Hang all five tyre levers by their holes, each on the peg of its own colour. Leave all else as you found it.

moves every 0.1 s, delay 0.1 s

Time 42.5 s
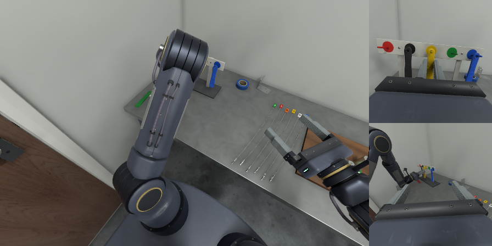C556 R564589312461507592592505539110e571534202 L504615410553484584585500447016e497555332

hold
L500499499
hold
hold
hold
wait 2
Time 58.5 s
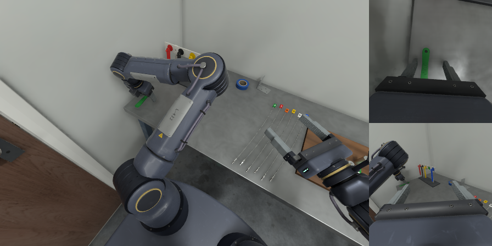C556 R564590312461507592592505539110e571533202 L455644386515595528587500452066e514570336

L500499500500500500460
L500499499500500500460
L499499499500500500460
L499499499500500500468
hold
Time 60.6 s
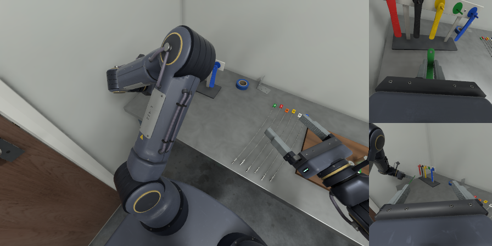C556 R564590312461507592592505539110e571533202 L483625388567552553569483429016e499550326

L530487502515500491500e504496491
L529487502516498492500
L527488502516497493500
L525490503516496493500
L524490504516494492500
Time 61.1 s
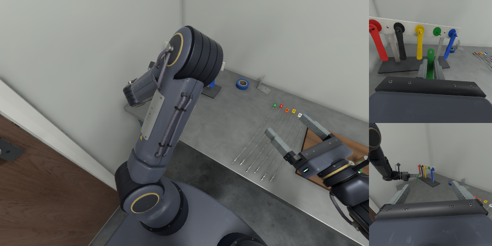C556 R564589312461507592592505539110e571534202 L499618390571524566569494428016e502548321

L521491504515493492500
L518491503514492492500
L516492504514492492500
L513493505513491492500
L510494506513491491500
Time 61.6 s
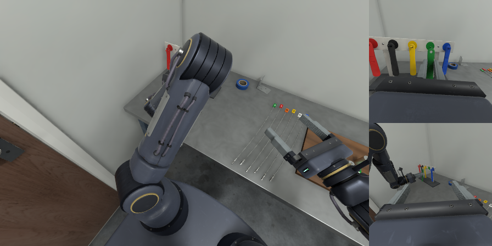C556 R564589312461507592592505538110e571534201 L510614393560491579580502439016e508553322

L508496506512491492500
L504498506507495495500
L502499504
L501499502
L501500501
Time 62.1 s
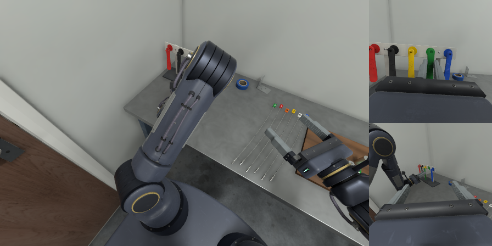C556 R564589312461507592592505539110e571534201 L513613395553477582584502446016e511557325

hold
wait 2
L499499500
L500500502
L501501504
L502501504
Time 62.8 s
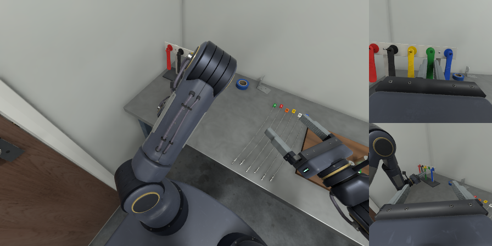C556 R564589312461507592592505539110e571533201 L514613396553478582584502446016e512558325

L502500504
L502500504
L502500504
L503500504
L503500503
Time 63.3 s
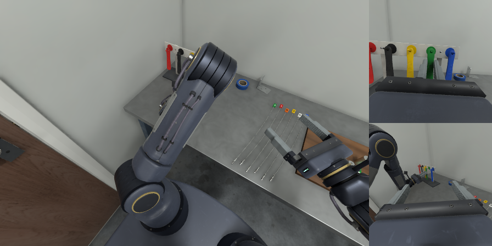C556 R564589312461507592592505539110e571534201 L515614399553478582584502446016e512559326

L502500503
L502500504
L502501504
L502501503
hold
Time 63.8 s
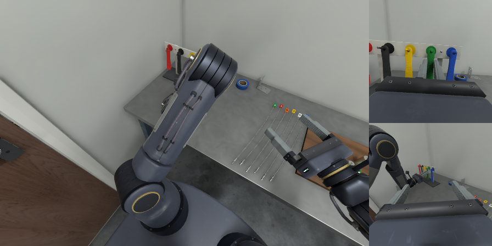C556 R564589312461507592592505539110e571534201 L517614401553478582584502446016e513559326

hold
L499499500
hold
L499499500500499500512
hold
hold
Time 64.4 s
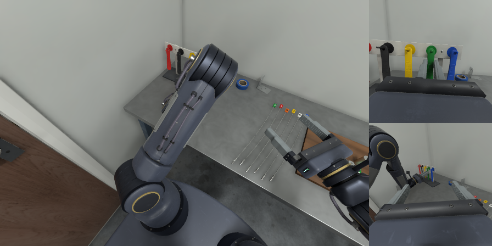C556 R564589312461507592592505539110e571534201 L517615402552478582585502447016e513560326

hold
hold
hold
hold
hold
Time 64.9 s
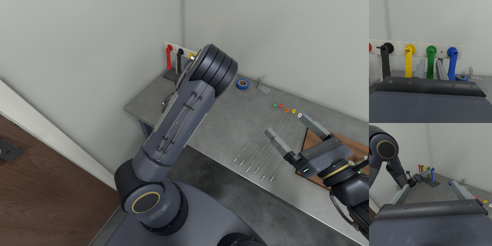C556 R564589312461507592592505539110e571534201 L517615402552478582585502447028e513560326

hold
L493497488499501500527
L487494476498501501500
L482491469495501503500
L479488466492501505500
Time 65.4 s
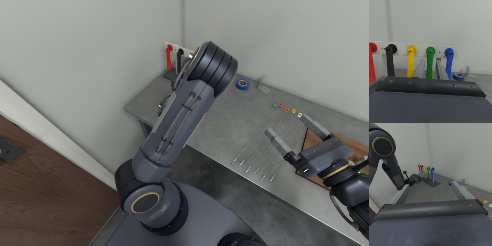C556 R564589312461507592592505539110e571534201 L513613395553480582584502446029e512557324

L479486467490500506500
L482487470489500507500
L486491476488500507500
L489495483489500507500
L493497491493500505500
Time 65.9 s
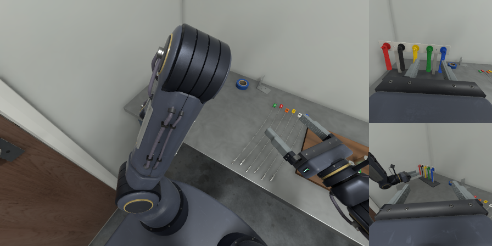C556 R564589312461507592592505539110e571533202 L503607380555506584584501445055e499537300

hold
hold
hold
hold
hold
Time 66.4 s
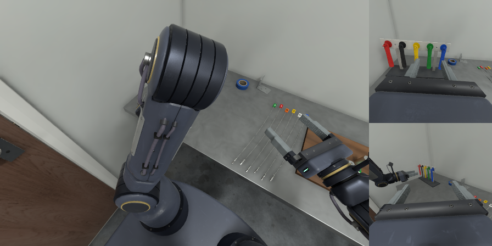C556 R564589312461507592592505539110e571533202 L503607379554509583584501445055e498536297

hold
hold
hold
hold
hold
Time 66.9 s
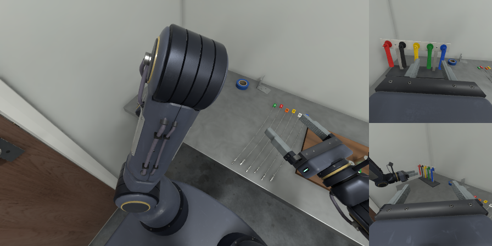C556 R564589312461507592592505539110e571533202 L503607379554509583584502445055e498536297

done
